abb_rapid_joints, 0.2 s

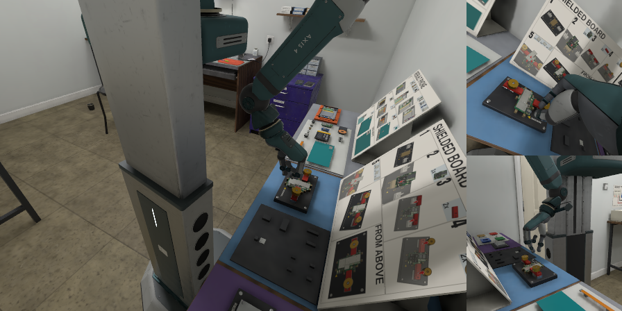R joints 83 77 138 -73 10, 117 -280 74, 10 -1 -99, 0 -100 1, 0, tips 15 37 124, 16 58 125, 7 44 74. Torso joints 908. Base. Camera -383 -431 483, 67 46 -58, 59 -80 4
MoveAbsJ [82.5,77.0,138.1,-73.1,9.7], vmax, fine, tool0;
g_MoveTo 0.0;
Set_thumb [15.5,36.6,124.4];
Set_index [16.0,57.9,125.5];
Set_middle [6.6,43.8,74.3];
Set_torso [908.5];
Set_base [0.0,0.0,0.0];

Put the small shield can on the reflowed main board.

MoveAbsJ [82.6,77.0,138.1,-73.1,9.6], vmax, fine, tool0;
Set_thumb [15.7,36.6,124.4];
Set_index [15.8,58.5,125.6];
Set_middle [6.6,43.6,74.1];
Set_base [15.1,-0.6,-4.7];
